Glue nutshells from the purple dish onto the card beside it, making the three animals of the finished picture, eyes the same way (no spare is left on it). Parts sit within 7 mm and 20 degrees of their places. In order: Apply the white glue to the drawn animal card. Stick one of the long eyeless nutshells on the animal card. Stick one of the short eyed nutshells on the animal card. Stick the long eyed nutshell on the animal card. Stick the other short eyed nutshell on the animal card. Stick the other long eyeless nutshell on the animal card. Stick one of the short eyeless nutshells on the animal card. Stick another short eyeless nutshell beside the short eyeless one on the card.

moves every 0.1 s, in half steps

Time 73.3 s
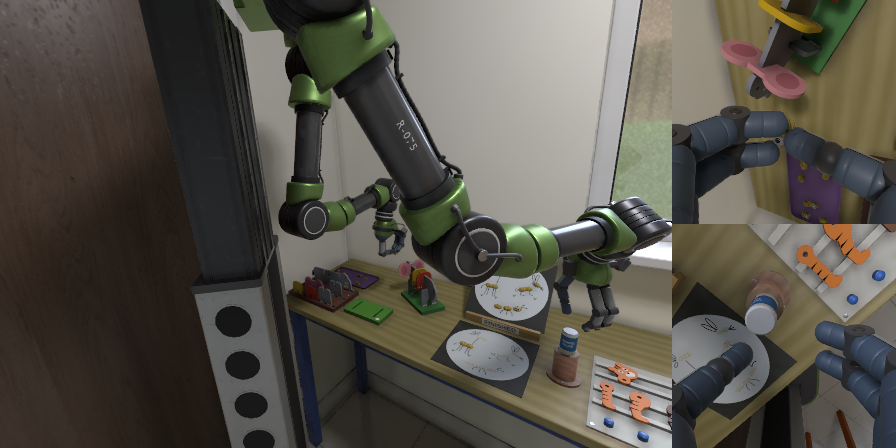C517 R622607393500600500512500401044t500469646i512530647m488530647e540544355 L546606501533590529423543453000t500509629i512494630m488491631e474551439

L612492337519630511500
L602498329519630509500t500497498i500501500
L591498322519632509500
L581498315519632511500
L568500310521632514500
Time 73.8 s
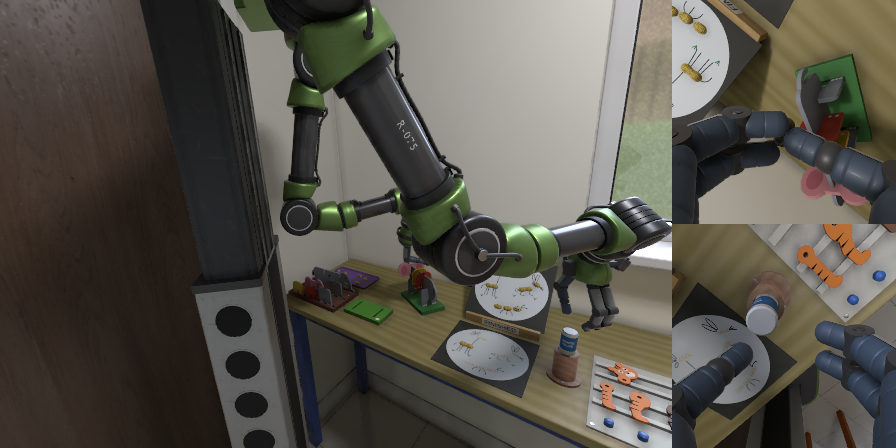C517 R622607393500600500512500401044t500469646i512530647m488530647e540544355 L565605469542590508413537532000t500509629i512494630m488491631e470552452

L554502305523630514500
L544520307523630520500
L535546312524630526500
L536582328528632534500
L541612345532632536500
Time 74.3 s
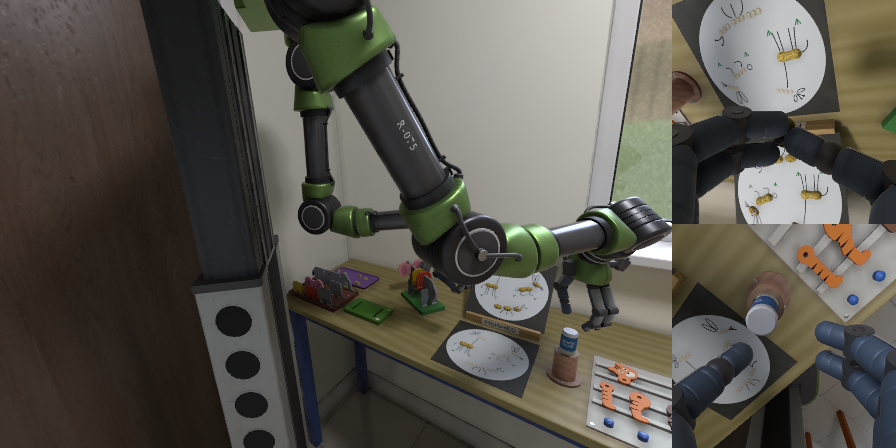C517 R622607393500600500512500401044t500469646i512530647m488530647e540544355 L573613434526596493464516592000t500509629i512494630m488491631e484554459

L548636363532630536500
L551648377528624536500
L548650393522602532500
L543644409514576523500
L529618432507546515500
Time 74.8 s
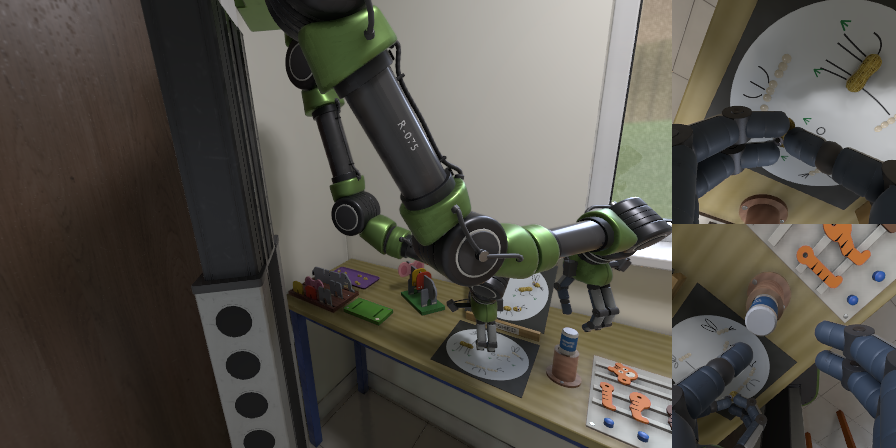C517 R622607393500600500512500401044t500469646i512530647m488530647e540544355 L582640412502600500531500595000t500509629i512494630m488491631e508552444

L517588457502524506500
L508554478
L501528492
hold
hold
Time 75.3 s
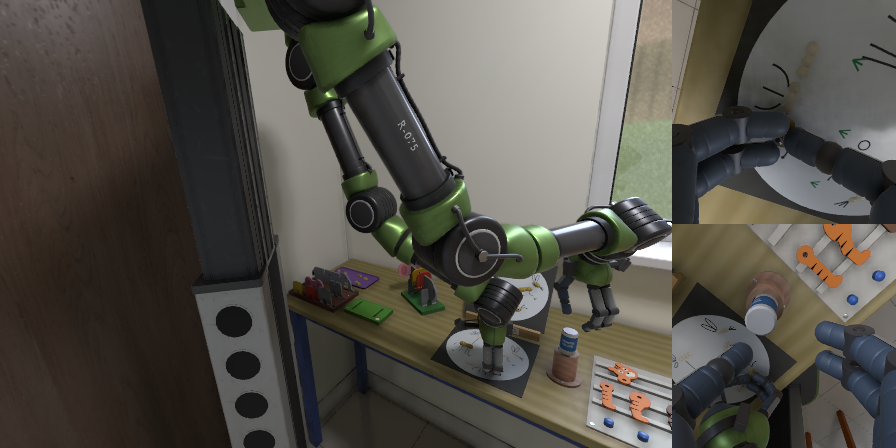C517 R622607393500600500512500401044t500469646i512530647m488530647e540544355 L583650408500600500538500593000t500509629i512494630m488491631e517549436

hold
hold
L500506500
L500512500
hold
hold
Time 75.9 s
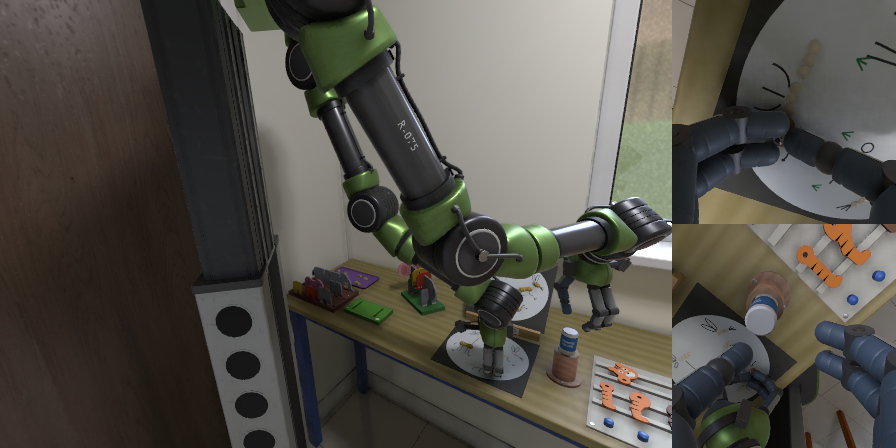C517 R622607393500600500512500401044t500469646i512530647m488530647e540544355 L584651408500600500538500593000t500508629i512494630m488490631e518548435

L498504502
hold
hold
hold
L498502502m500503499
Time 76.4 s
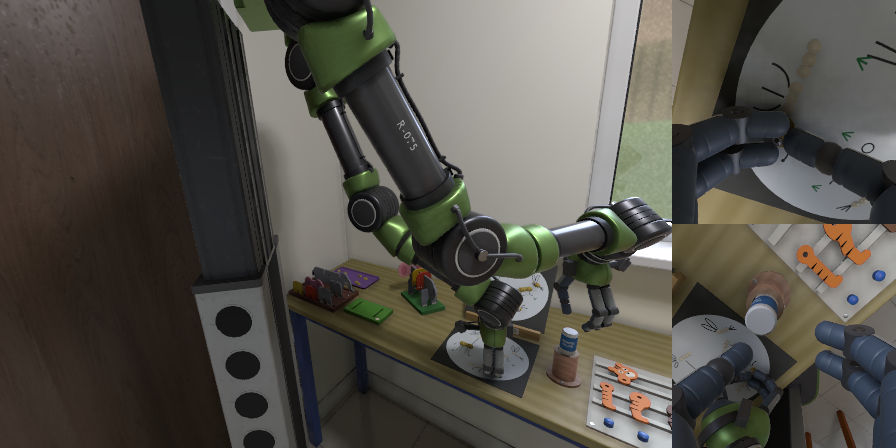C517 R622607393500600500512500401044t500469646i512530647m488530647e540544355 L584651408500600500538500593000t500508629i512494630m488490631e519548435

L498500502t500499500m500501500
Lt500501500i500499500m500499500
Lt500503500i500497500m500498500
Lt500504500i500496500m500496500
Lt500505500i500495500m500495500
L498496500t500506501i500492501m500494500
L498490502m500497500
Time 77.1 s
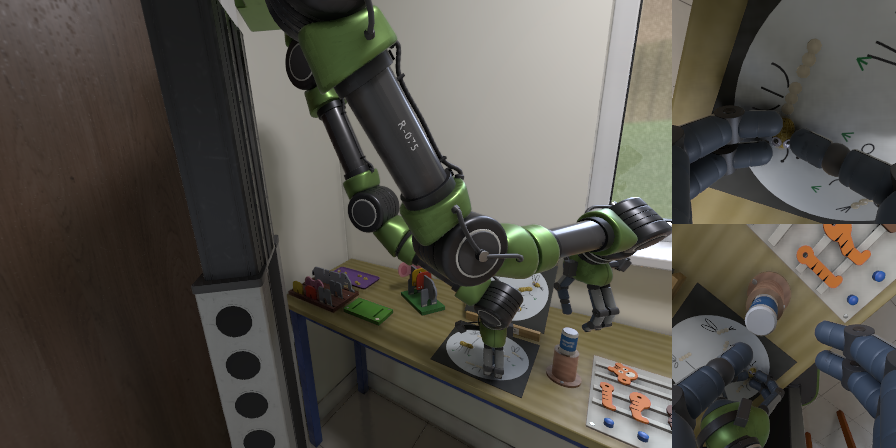C517 R622607393500600500512500401044t500469646i512530647m488530647e540544355 L584651408500600500538500593009t500513629i512489630m488485631e519548435

L496480504498500500500m500499500
L493468510498498502500t500502500
L482442531498488502500
L466414558498474500500t500501500
L448392587498452500500
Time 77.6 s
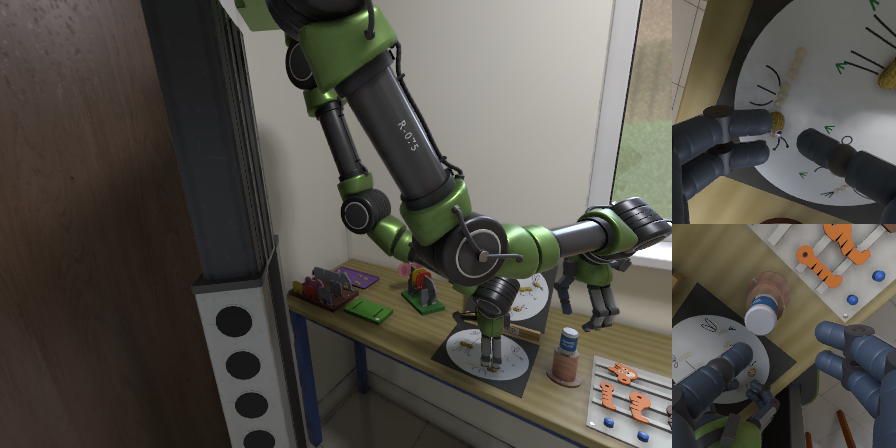C517 R622607393500600500512500401044t500469646i512530647m488530647e540544355 L582644411499600499533501594016t500517629i512485631m488484631e512551441

L432378609498432500500
L423378627500418500500
L416386638500412500500
L409404648497408492500
L403422656495408482500
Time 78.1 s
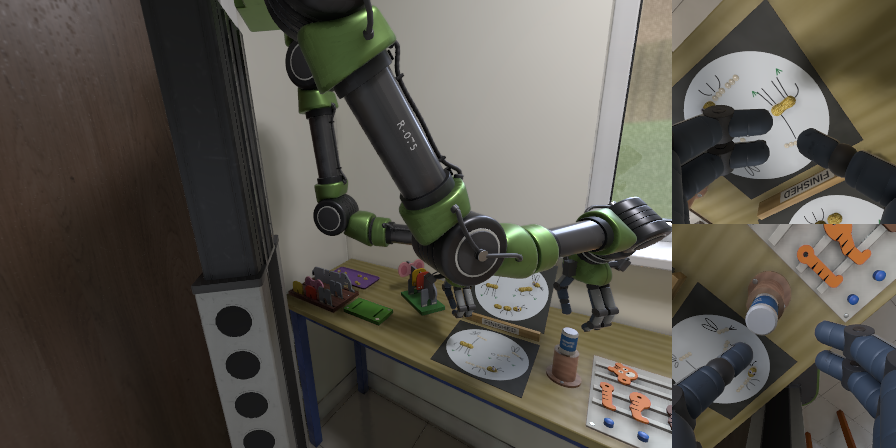C517 R622607393500600500512500401044t500469646i512530647m488530647e540544355 L569623434502600497485503599016t500517629i512484631m488484631e493554455

L398442661496406478500
L394460665497408480500
L394474667501408490500
L396486669502414502500
L400494669499434516500
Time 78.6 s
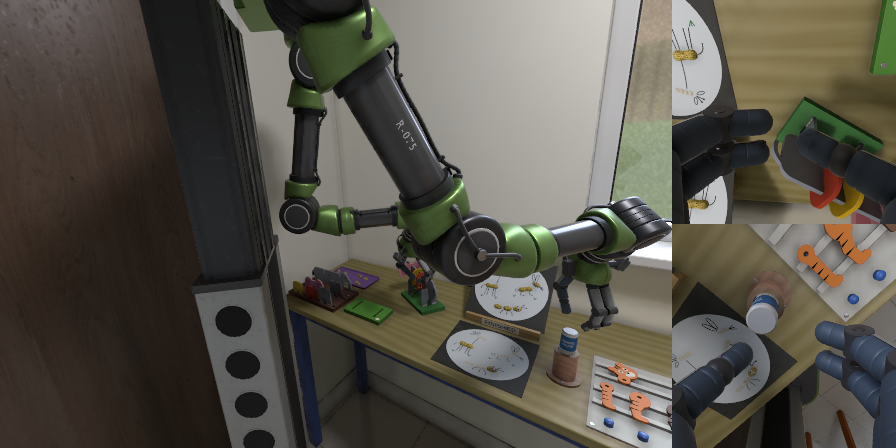C517 R622607394500600500512500401044t500469646i512530647m488530647e540544355 L551615466513599500433509574016t500517629i512484631m488484631e469551456

L402498672496456526500
L400500671
L398500673
L394502673
L394504673
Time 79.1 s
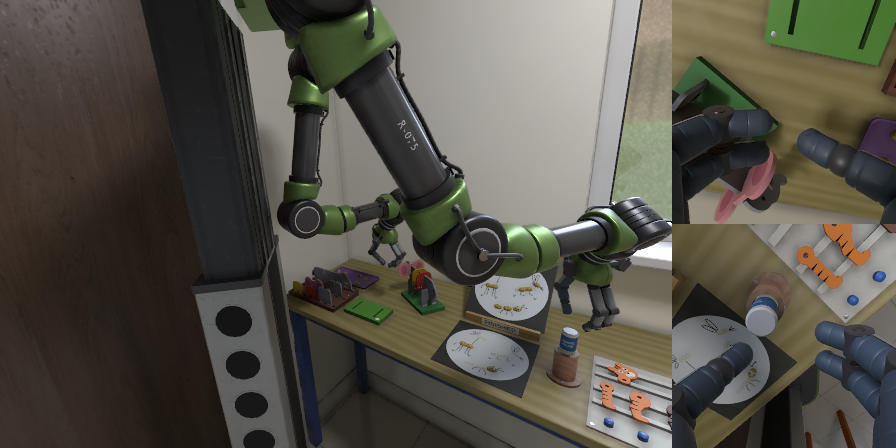C517 R622607393500600500512500401044t500469646i512530647m488530647e540544355 L533615498503600498419504559016t500517629i512484631m488484631e472551442

L394514673
L396528671
L398548667
L400566661
L405584656
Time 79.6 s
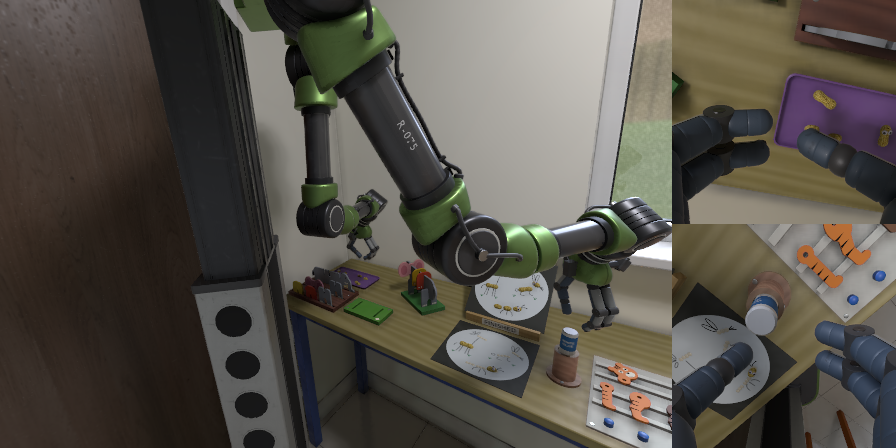C517 R622607393500600500512500401044t500469646i512530647m488530647e540544355 L514621529503600498419503559016t500517629i512484631m488484631e486554444

L409600648504500502500
L414610638
L421614625
L437598602
L450576577
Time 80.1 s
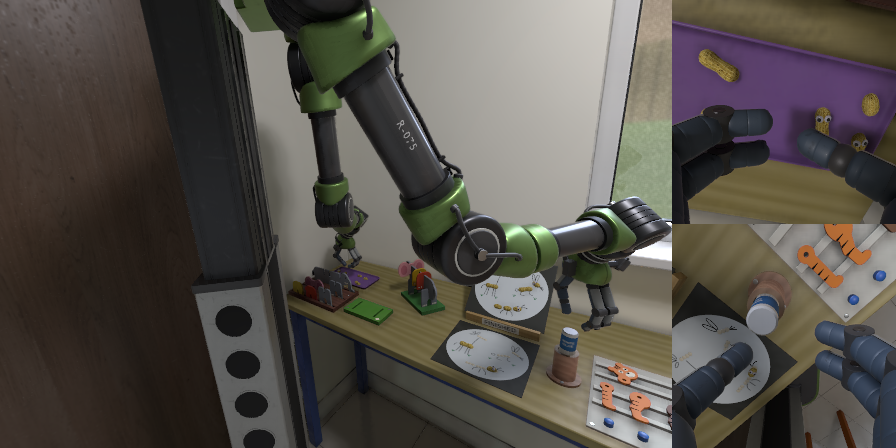C517 R622607394500600500512500401044t500469646i512530647m488530647e540544355 L499640555502600498419503559016t500517629i512484631m488484631e494554466

L469548548
hold
hold
hold
hold
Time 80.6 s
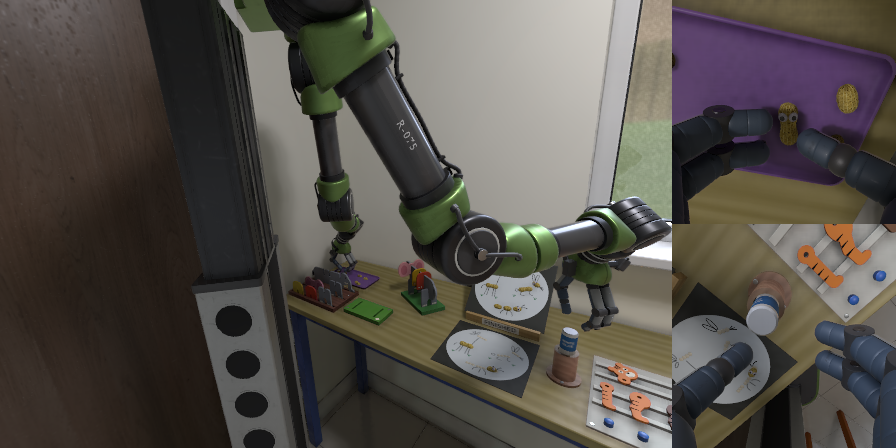C517 R622607394500600500512500401044t500469646i512530647m488530647e540544355 L495646561501600499420502559016t500517629i512484631m488484631e495552474

hold
L500510502
L502518504
L502524504
L500522502
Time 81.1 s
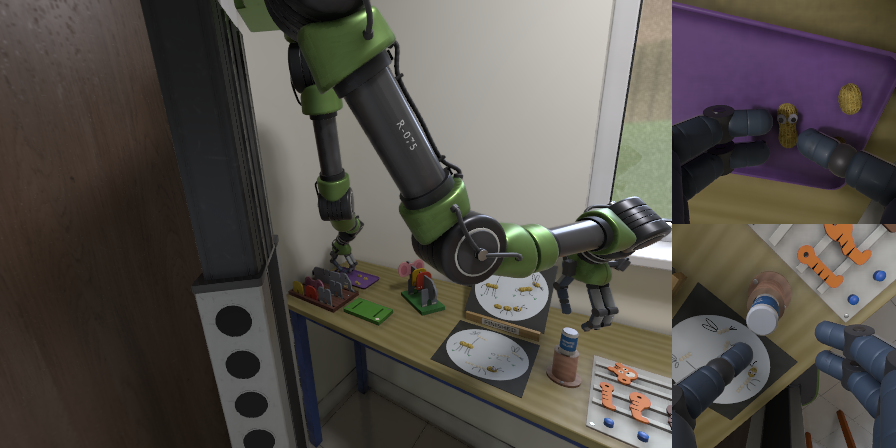C517 R622607394500600500512500401044t500469646i512530647m488530647e540544355 L496649562501600499420502559016t500517629i512484631m488484631e495552476

L498518500
L498512500
hold
hold
L498500498
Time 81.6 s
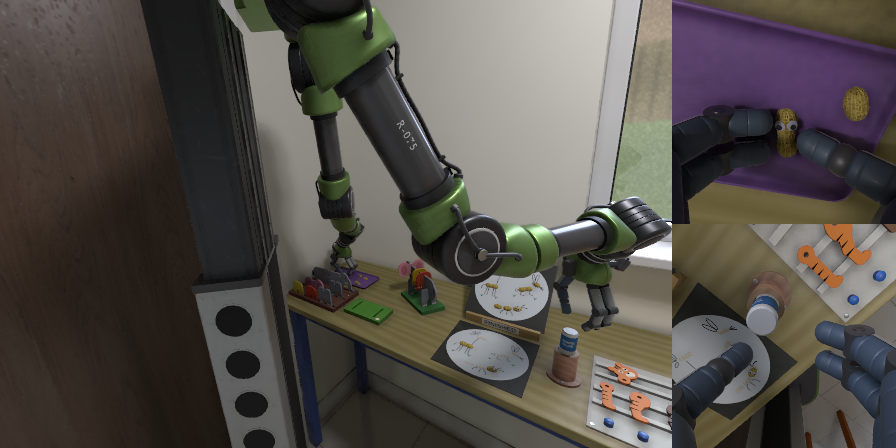C517 R622607394500600500512500401044t500469646i512530647m488530647e540544355 L496651562501600499420502559016t500517629i512484631m488484631e496551478

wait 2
Lt500495500i500505500m500505500
hold
Lt500495500i500505500m500505500
Lt500495500i500505500m500505500
Lt500499500i500501500m500505500
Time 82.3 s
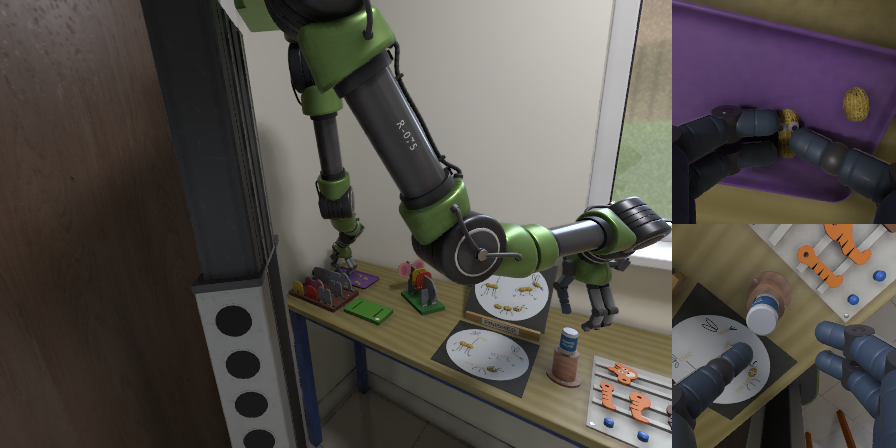C517 R622607394500600500512500401044t500469646i512530647m488530647e540544355 L496651562501600499420502559006t500512630i512489631m488489631e496551478

Lt500501500m500505500
Lm500505500
Lt500497499i500503499m500500499
Lt500494497i500504498m500500498
Li500503499
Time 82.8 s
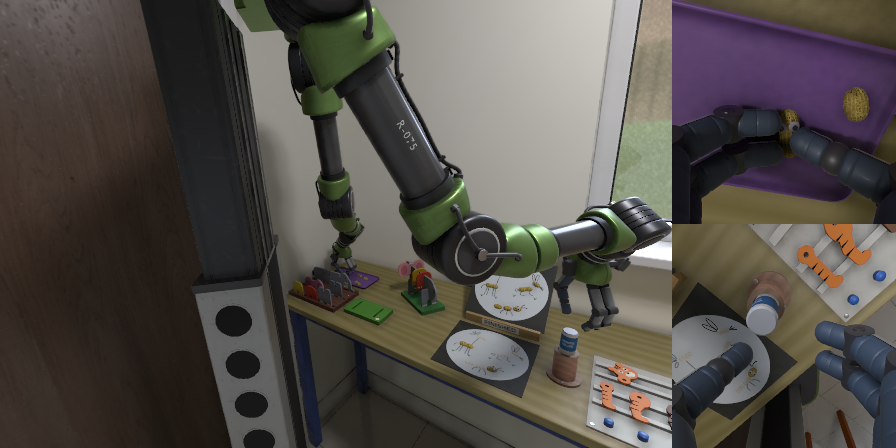C517 R622607394500600500512500401044t500469646i512530647m488530647e540544355 L496651562501600499420502559004t500512630i512490631m488492631e496551478

Lt500496498
Lm500502499
L498496498i500503498
L498490496
L498482496
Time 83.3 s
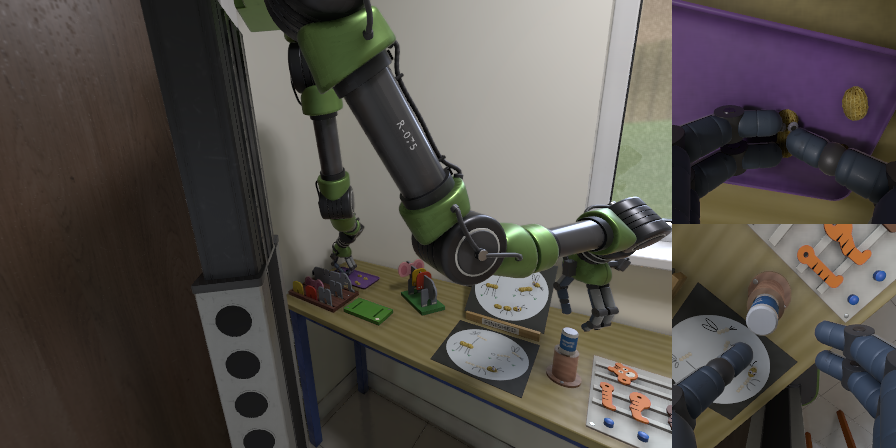C517 R622607394500600500512500401044t500469646i512530647m488530647e540544355 L496651562501600499420502559001t500510629i512490630m488492630e496551478

L498474498
L498472498
L498478498
hold
hold
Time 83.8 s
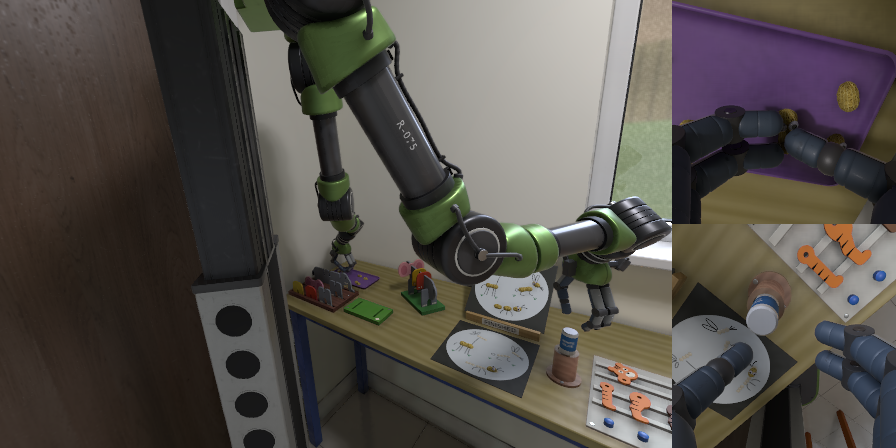C517 R622607394500600500512500401044t500469646i512530647m488530647e540544355 L496647561501600499419502559000t500509628i512491630m488493629e495552475

hold
hold
L509478489
L520454473
L535418452
L549390433
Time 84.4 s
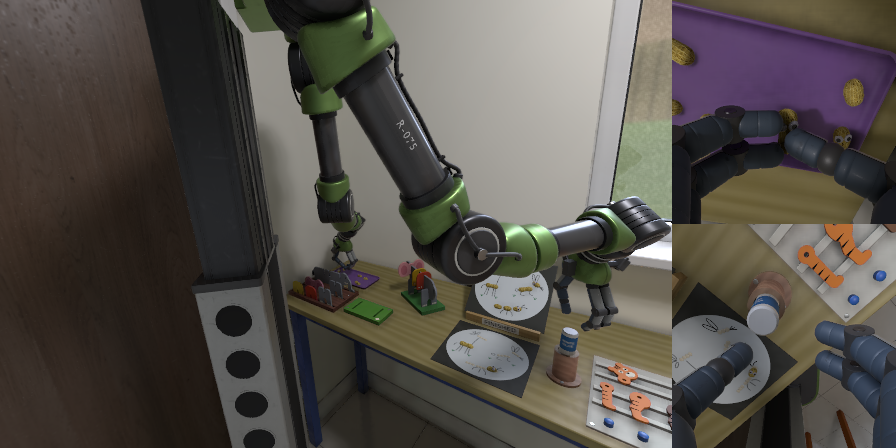C517 R622607394500600500512500401044t500469646i512530647m488530647e540544355 L498642559501600499419502559000t500509628i512491630m488493629e495553470

L560368418
L569358409
L577362397
L584372388498502500500
L593392376498512500500
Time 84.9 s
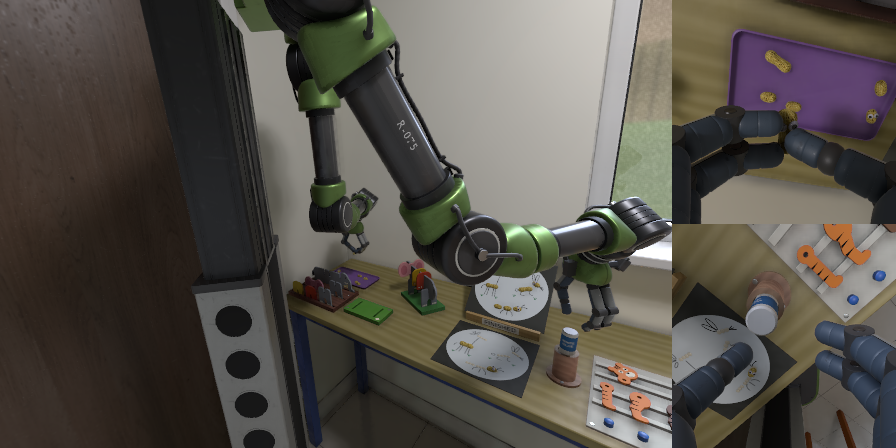C517 R622607393500600500512500401044t500469646i512530647m488530647e540544355 L511617542501600500419501559000t500509628i512491630m488493629e491554452

L602414367498524500500
L608440357498546500500
L613462352498566500500
L613480348498580498500
L615492348496588498500
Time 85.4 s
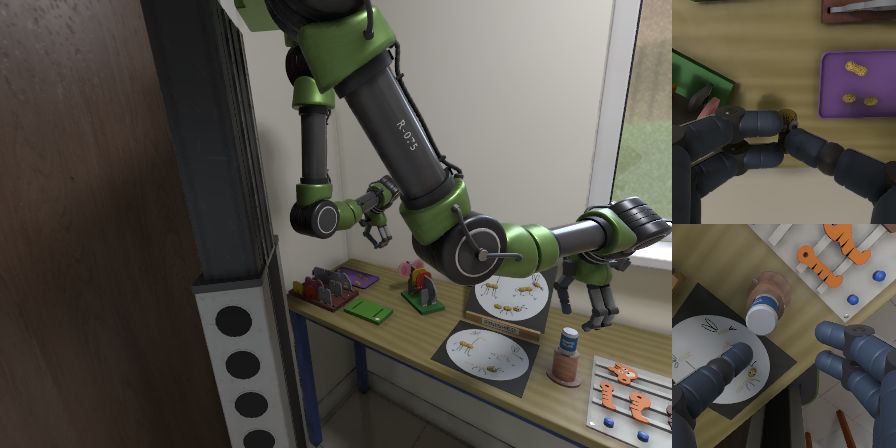C517 R622607393500600500512500401044t500469646i512530647m488530647e540544355 L531605516500600500440500580000t500509628i512491630m488493629e479553443

L615498348496590498500
L617500348498592500500
L617502348498592498500
L617504346498592498500
L615514348498592498500
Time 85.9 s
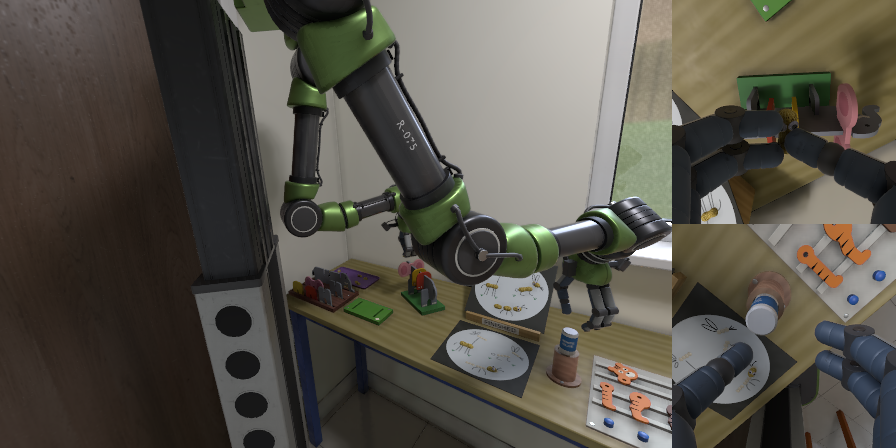C517 R622607393500600500512500401044t500469646i512530647m488530647e540544355 L553605488499600499494501600000t500509628i512491630m488493629e471552450

L615528348498592498500
L611552353498592500500
L606574359498592500500
L597598371498592500500
L591618382496592498500
